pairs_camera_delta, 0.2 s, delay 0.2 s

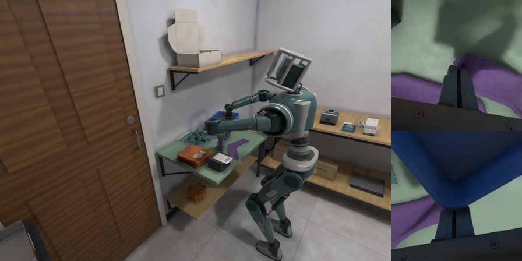R 289 -1 1692, 7 89 44, 77 -33 55, 2. L 190 117 1465, 6 90 42, -12 -42 90, 3. Base. Camera 806, -7 -90 -43

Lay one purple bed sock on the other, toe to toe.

R: position x=-7 y=-45 z=-64 rotation rx=+0.1 ry=+2.0 rz=+0.7 grip=-2 | L: position x=+0 y=-62 z=-27 rotation rx=+0.1 ry=+2.1 rz=+0.8 grip=-3 | base forward=+0 left=+0 turn_left=+0.0
